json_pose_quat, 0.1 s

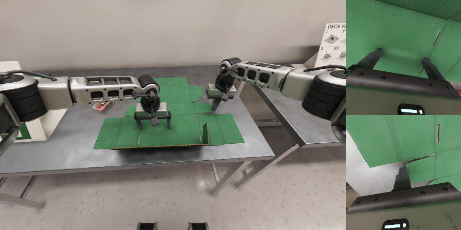R 576 -200 22, 0 6 -100, -3 100 6, 0. L 469 78 15, 1 0 -100, -3 100 0, 109. Base. Head 0 48. Camera 116 -1 478, 67 0 -74, 0 -100 0
{"right": {"position": [0.576, -0.200, 0.022], "rotation": [0.001, 0.017, -0.999, -0.030], "gripper": 0.000}, "left": {"position": [0.469, 0.078, 0.015], "rotation": [0.007, -0.013, 1.000, 0.001], "gripper": 0.109}, "base": [0.000, 0.000, 0.000], "head": [-0.001, 0.839]}

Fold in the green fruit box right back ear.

{"right": {"position": [0.576, -0.187, 0.038], "rotation": [0.004, 0.017, -0.995, -0.096]}, "left": {"position": [0.464, 0.080, -0.003], "rotation": [0.000, -0.009, 1.000, 0.014], "gripper": 0.110}, "base": [0.000, 0.000, 0.001]}
